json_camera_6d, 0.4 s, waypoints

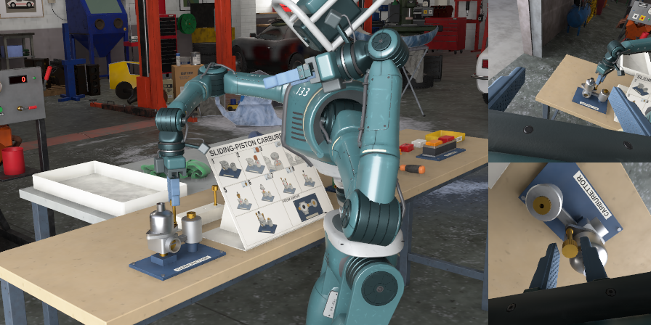R -182 95 1682, 2 97 23, 32 21 -92, 29. L 77 -157 1242, -85 20 49, 46 -16 87, 110. Base. Camera 659, -2 -97 -24
{"right": {"position": [-0.182, 0.095, 1.682], "rotation": [0.948, -0.090, 0.304, 0.317, 0.214, -0.924], "gripper": 0.029}, "left": {"position": [0.077, -0.157, 1.242], "rotation": [-0.251, -0.967, -0.044, 0.461, -0.159, 0.873], "gripper": 0.110}, "base": [0.000, 0.000, 0.000]}

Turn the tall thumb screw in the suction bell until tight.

{"right": {"position": [-0.182, 0.095, 1.681], "rotation": [0.659, -0.191, 0.727, 0.752, 0.142, -0.644], "gripper": 0.029}, "left": {"position": [0.077, -0.157, 1.243], "rotation": [-0.251, -0.967, -0.044, 0.461, -0.159, 0.873], "gripper": 0.110}, "base": [0.000, 0.000, 0.000]}
